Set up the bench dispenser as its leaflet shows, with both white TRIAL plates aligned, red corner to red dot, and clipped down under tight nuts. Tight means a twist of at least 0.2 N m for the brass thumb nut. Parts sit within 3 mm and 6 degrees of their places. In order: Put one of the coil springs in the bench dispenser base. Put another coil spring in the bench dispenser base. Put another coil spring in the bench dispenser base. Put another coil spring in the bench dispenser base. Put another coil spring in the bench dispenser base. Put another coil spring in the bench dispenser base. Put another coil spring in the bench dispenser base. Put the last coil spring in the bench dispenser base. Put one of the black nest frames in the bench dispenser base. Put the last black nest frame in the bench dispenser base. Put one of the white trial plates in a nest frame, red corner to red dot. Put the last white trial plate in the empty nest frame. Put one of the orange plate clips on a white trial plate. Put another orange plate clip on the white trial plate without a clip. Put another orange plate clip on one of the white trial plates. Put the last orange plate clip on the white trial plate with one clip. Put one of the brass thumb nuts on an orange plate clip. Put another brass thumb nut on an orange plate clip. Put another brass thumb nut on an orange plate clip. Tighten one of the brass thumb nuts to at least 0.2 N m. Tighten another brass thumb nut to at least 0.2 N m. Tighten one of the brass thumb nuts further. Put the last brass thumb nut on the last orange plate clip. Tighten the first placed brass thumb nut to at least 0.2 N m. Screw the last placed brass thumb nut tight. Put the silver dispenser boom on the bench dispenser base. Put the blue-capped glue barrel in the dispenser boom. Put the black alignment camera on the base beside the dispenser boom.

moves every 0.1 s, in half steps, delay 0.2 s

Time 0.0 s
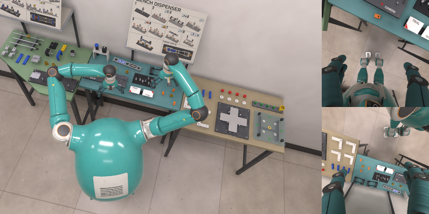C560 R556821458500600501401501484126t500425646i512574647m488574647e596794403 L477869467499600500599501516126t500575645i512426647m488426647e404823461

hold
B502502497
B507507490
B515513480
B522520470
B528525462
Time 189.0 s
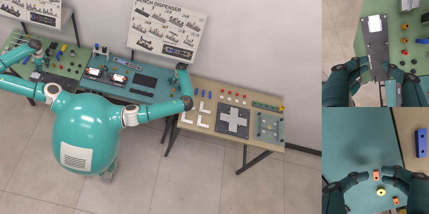C560 R589911517501600499587499451024t500479630i512520631m488520631e590842442 L366880508500600500537500593030t500524646i512477646m488477646e321823449

R510494516501500499500
R505498507
R502500504
hold
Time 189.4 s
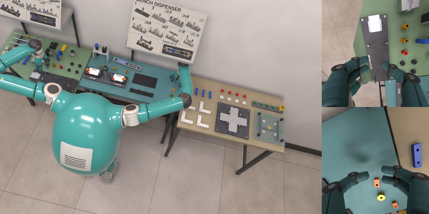C560 R592910522502600499587498451024t500479630i512520631m488520631e589844448 L366880508500600500537500593030t500524646i512477646m488477646e321823449

R500500500
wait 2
R495502490
R490506478500498500500
R485510465500496500500
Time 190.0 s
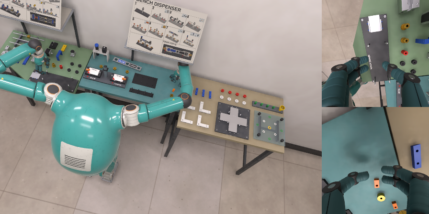C560 R592910522502600499587498451024t500479630i512520631m488520631e589844448 L366880508500600500537500593030t500524646i512477646m488477646e321823449

R481512462501494499500
R484508467
R490506478500498500500
R495504488499498501500
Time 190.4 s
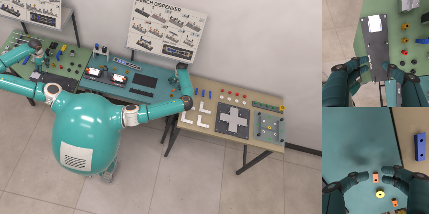C560 R589912515503600500589498454024t500479630i512520631m488520631e590842442 L366880508500600500537500593030t500524646i512477646m488477646e321823449

R497502492
R498500496500498500500
R499500499
hold
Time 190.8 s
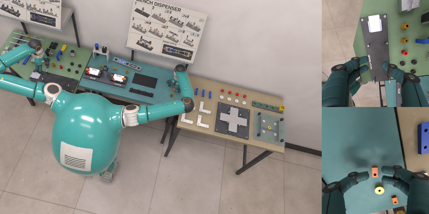C560 R588913512502600500589498455024t500479630i512520631m488520631e591841439 L366880508500600500537500593030t500524646i512477646m488477646e321823449

hold
hold
R499506499500504500500
R497512497499506501500
R498518496499504501500
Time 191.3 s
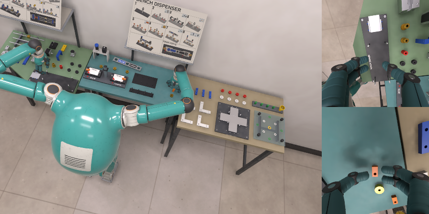C560 R587913512503600500590498456024t500479630i512520631m488520631e591841438 L366880508500600500537500593030t500524646i512477646m488477646e321823449

R500520497
R499518499
R500514500t500505500i500495500m500496500
R500508500t500506500m500495500
